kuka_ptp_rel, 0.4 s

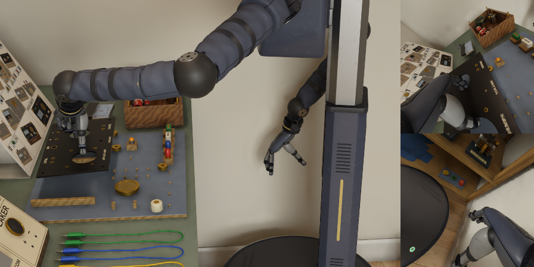R joints -44 21 -14 86 -5 -22 25, 70 -264 533, -33 -3 -94, 94 7 -33, 96, tips 15 -12 123, 21 106 124, 4 106 125, -13 107 122, -28 104 102. L joints 56 66 -67 80 112 -59 -64, 534 373 913, 0 0 -100, -43 90 0, 71, tips 16 -4 125, 22 -89 125, 7 -91 125, -10 -41 58, -21 -41 53. Torso joints 743. Base. Camera -96 1771 1658, 20 -88 -44, -98 -21 -4

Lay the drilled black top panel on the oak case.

R: PTP_REL {A1 0.01, A2 -0.03, A3 0.01, A4 -0.10, A5 -0.02, A6 0.12, A7 0.00}
L: PTP_REL {A1 0.93, A2 -1.87, A3 -2.34, A4 15.69, A5 -12.63, A6 6.71, A7 20.32}
L: GRIP(56.3)
L: SET_ring({ring_x 0.1, ring_y -0.7, ring_z -1.4})
L: SET_little({little_x -0.3, little_y -0.9, little_z -1.5})
